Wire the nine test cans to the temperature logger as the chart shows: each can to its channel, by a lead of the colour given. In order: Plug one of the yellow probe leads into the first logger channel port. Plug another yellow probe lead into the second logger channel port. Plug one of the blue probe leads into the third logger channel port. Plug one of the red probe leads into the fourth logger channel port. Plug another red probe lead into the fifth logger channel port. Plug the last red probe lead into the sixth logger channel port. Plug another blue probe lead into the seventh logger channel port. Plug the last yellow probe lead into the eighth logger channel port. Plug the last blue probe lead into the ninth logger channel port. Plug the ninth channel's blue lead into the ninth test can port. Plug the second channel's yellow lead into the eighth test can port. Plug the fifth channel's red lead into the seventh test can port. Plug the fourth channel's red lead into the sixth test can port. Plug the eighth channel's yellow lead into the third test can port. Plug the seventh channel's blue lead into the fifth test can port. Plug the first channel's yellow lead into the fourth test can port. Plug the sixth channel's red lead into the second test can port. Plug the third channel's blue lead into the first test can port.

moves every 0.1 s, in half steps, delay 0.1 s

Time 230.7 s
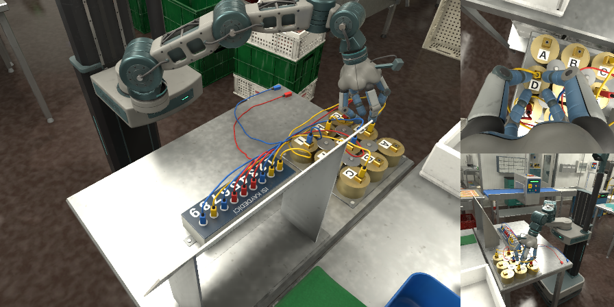C545 R592651445536590477409529471034t500474657i525500658m500527658r473500658e499598467

R455452537482430512500r503500499e446462496
R453464541476412515500m500499499r501500499
R453474541472402513500
R457482543473400511500
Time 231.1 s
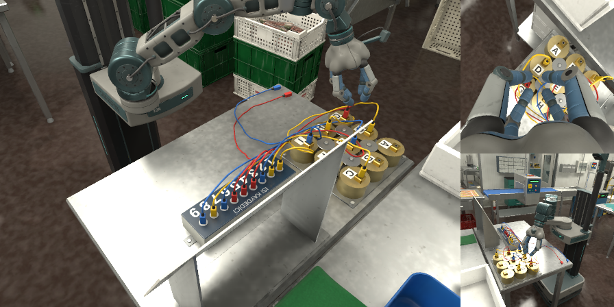C545 R582643454539591484440512421032t500475658i525500658m500526658r475500657e486589466

R461486540471402509500
R465490540471402507500
R469492541469400504500
R469494541468402502500e457488493
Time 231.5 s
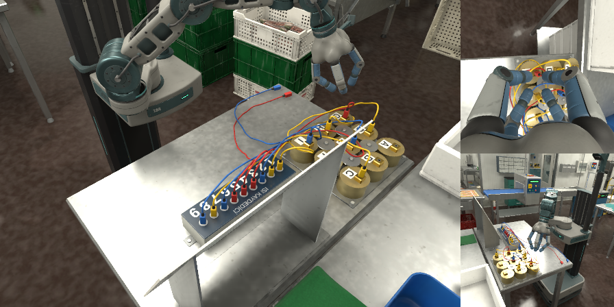C545 R575640463543590493508489401031t500475658i525500658m500525657r475500657e475583465

R471496543468402498500
R473500545466402496500
R473498545466404494500
R472502549465404492500
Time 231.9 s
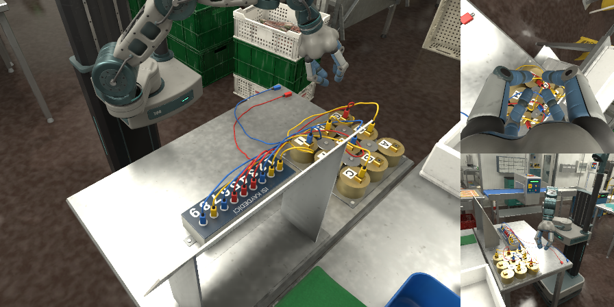C545 R569640472547588503568466436032t500475658i525500658m500525657r475500657e466580465

R472506553463404490500
R471508555461404485500e469494508
R469514557462406483500e469496510
R467518559462406481500e467494510
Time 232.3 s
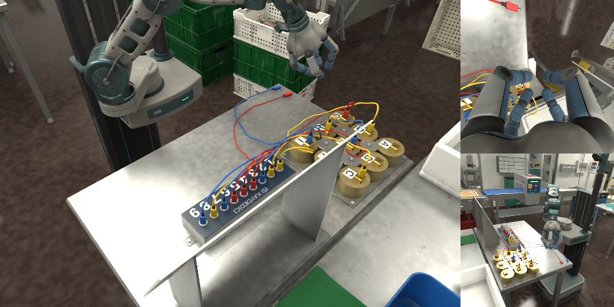C545 R563642484550586513586449505032t500475658i525500658m500525657r475500657e459578467

R465526558460408479500e468494512
R463532558458408477500e468498514
R461542558459410473500
R463554554461414473500
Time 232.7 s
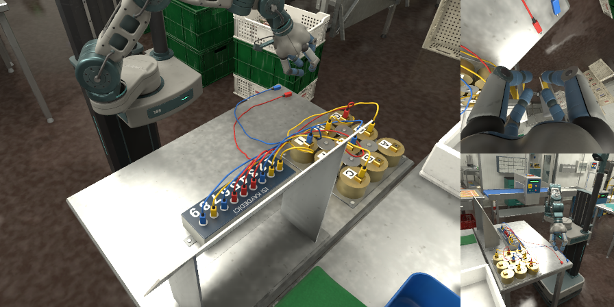C545 R555649497553582522550449570031t500475658i525500658m500525657r475500657e452578470

R469564541470436480500e495494507
R479568528481462488500e509494505
R488560515493484493500e514502504
R493548505
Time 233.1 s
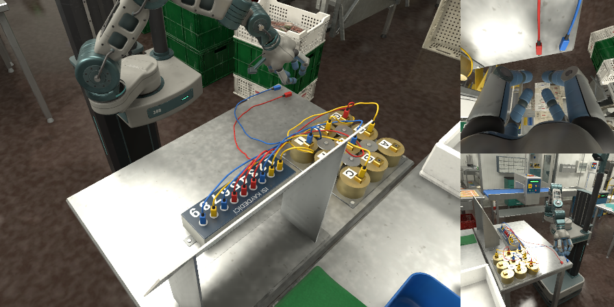C545 R551662504553580527518458589031t500475658i525500658m500525657r475500657e453577471

R498526502500500500500
hold
R500500500
hold
R500502498
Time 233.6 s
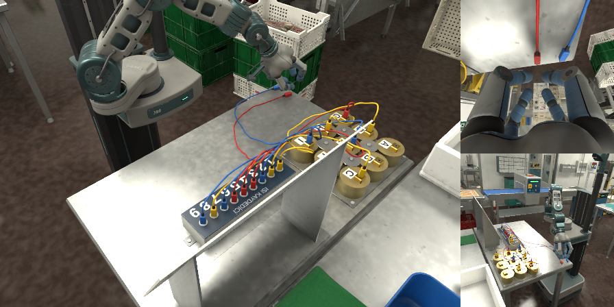C545 R550665504553580527518458589031t500475658i525500658m500525657r475500657e454578471

R496516500
R494532499
R494538499
R492538497
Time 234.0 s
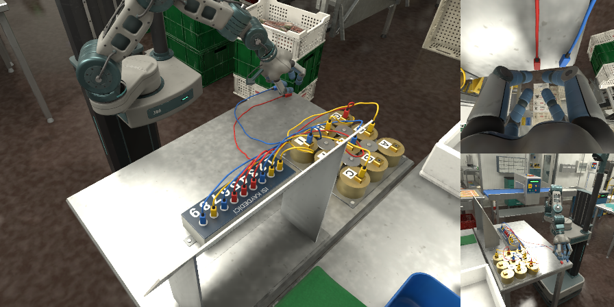C545 R549671504553580527518458589031t500475658i525500658m500525657r475500657e456580472

R494530497
R496522500
R498516500
R500510500t500506500i494500500m500494500r505500500
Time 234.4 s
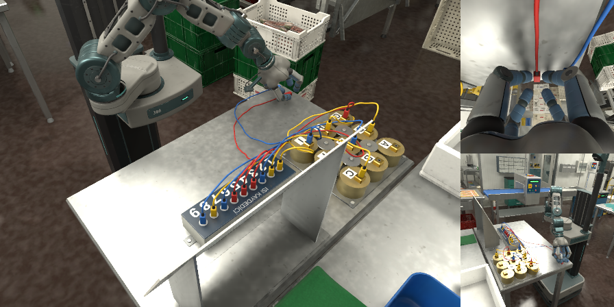C545 R549675504554580527518458589031t500475657i524500657m500525657r475500657e457581472

R500510500t500512500i488500500m500488500r511500500
Rm500488500r511500500
Rt500501498i497500498m500498498r502500498
Rt500506494i489500492m500494494r507500494
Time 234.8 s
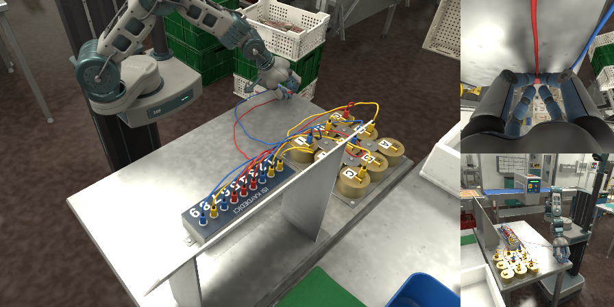C545 R549676503554580527518458589015t500481659i519500659m500515657r484500657e457581472

Rt500511491i481500487m500487490r513500490
Rt500513493i480500488m500486491r514500491
Rt500512494i482500490
Rm500492495r508500495
R500504500
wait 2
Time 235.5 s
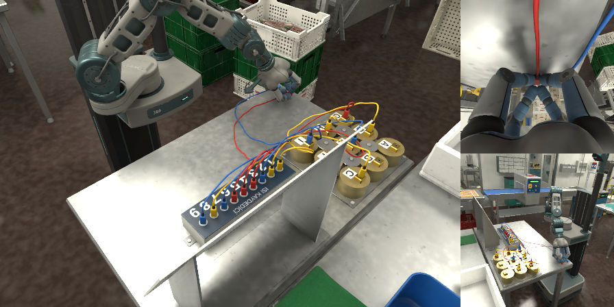C545 R549676504554580527518458589009t500482656i518500656m500510652r490500651e458582472

R500502500
R500500500
R500496500
R500488500
R500478500t500507497i488500494m500498499r502500499
R500460498t500503499i494500497m500503502r496500502
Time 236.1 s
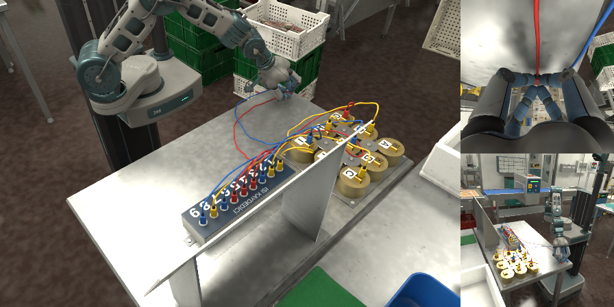C545 R549674504553580527518458589009t500481656i518500656m500510652r490500652e457581472

R500442498502504500500
R501422494507516505500r498500501
R504412486515532510500
R507408473526558515500t500506497i490500495m500498498r502500499e466478496
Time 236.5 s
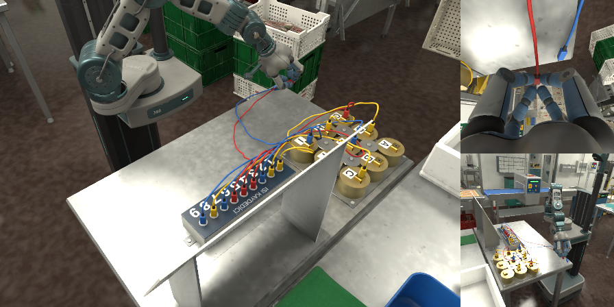C545 R549659502554580525530454583013t500481656i519500656m500513654r487500653e451575471

R511410461536580518500t500507497i488500494m500496497r504500498
R512420447542590519500t500509496i486500493m500494497r506500497
R519434438545594515500t500510495i484500491m500493496r508500496
R522452428545596513500t500511494i482500490m500492495r509500495
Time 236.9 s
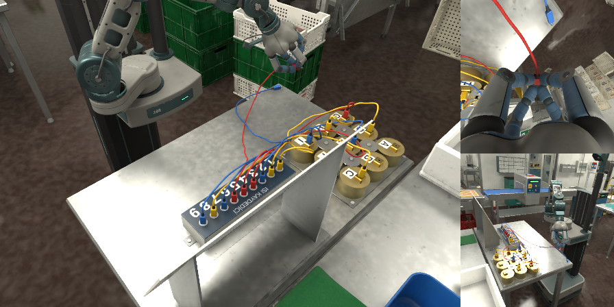C545 R552642491556582514575443533010t500481656i518500656m500510652r489500652e446572469

R523464426543594509500i481499490m500491495r509500495
R523476424544594505500t500511495
R523484426544594503500e511512495
R522490430546594499500
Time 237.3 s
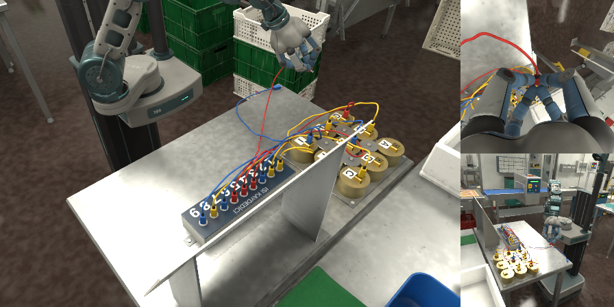C545 R556636475557582502575448460009t500482656i518500656m500509652r490500652e448572467

R524496432545594497500
R526500435545594493500
R527504439546594489500
R527504439546594485500
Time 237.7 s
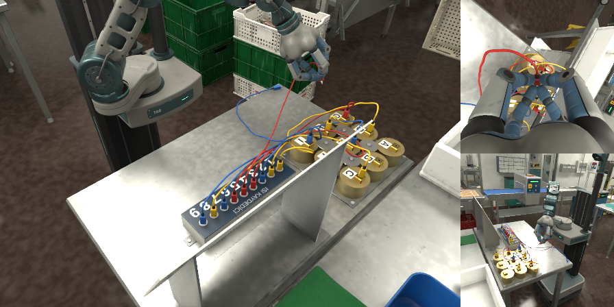C545 R562636461557581489526470408009t500482656i518500656m500509652r490500652e453575466

R529508441544594483500e532522500
R533510441545592479500e534530500
R537510444545592477500
R541512440543590473500
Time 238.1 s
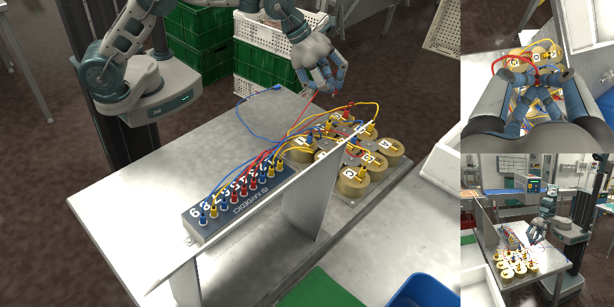C545 R568638448557579477458504409009t500482656i518500656m500509652r490500652e460580465

R547518439544590471500
R552522436544590467500
R556524432540584466500
R554530432527556475500
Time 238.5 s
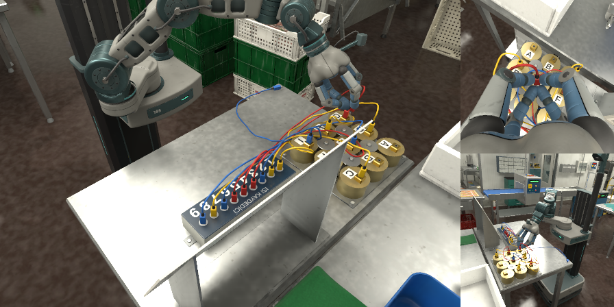C545 R579642434555576465418540458009t500482656i518500656m500509652r490500652e473588463

R545534439512528485500
R530536453503510494500
R519534474
R509520489t500510495i484500492m500494497r506500497
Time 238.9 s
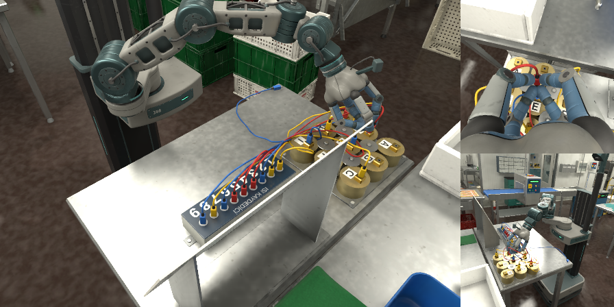C545 R586649424555575462416547472009t500482656i518500656m500509652r490500652e481594459

Rt500509496i486500493m500496498r504500498
R498502500t500507497i488500494m500498499r502500499
Rt500504499i492500497m500502501r498500501
hold
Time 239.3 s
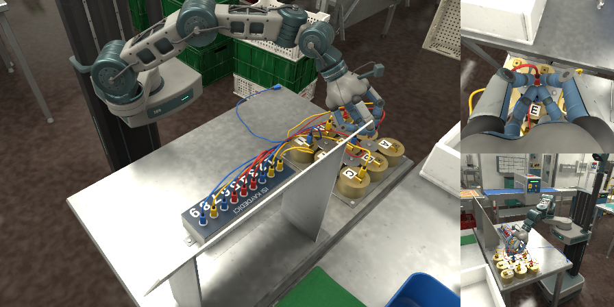C545 R586650423555574462417547471011t500481656i519500656m500511652r489500652e481595459

Rt500505498
hold
R507504489e505512495
R515510476
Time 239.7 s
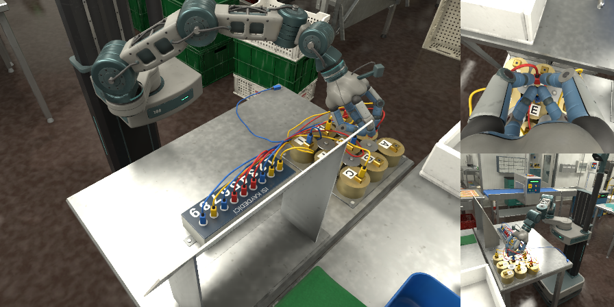C545 R587650423555574462417547471012t500481657i519500657m500512653r488500653e482596459

R523520460t500506498i490500496m500499500r501500500
R528526453i491500496
R525532461500498498500r501500500
R517534474t500507497i489500495m500498499r502500499
